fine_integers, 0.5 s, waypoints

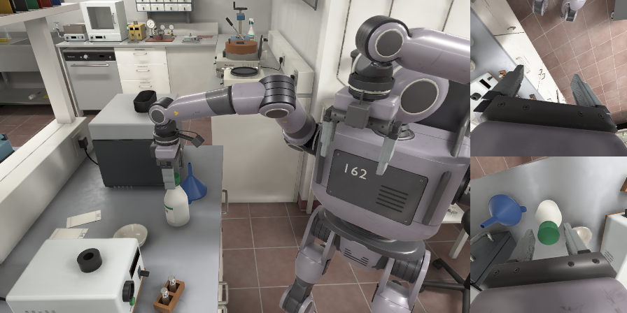R 402 -479 160, 1 0 -100, 80 61 1, 58. L 341 -15 375, 0 0 -100, 0 100 0, 94. Camera 857 104 666, -68 -52 -51, -61 79 0
40168,-47916,16042,13919,28097,89,5800,34142,-1526,37540,-32,31414,-32,9400

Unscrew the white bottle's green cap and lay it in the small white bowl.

40176,-47909,16025,13914,28096,90,1900,34144,-1526,37539,-32,31414,-31,9400
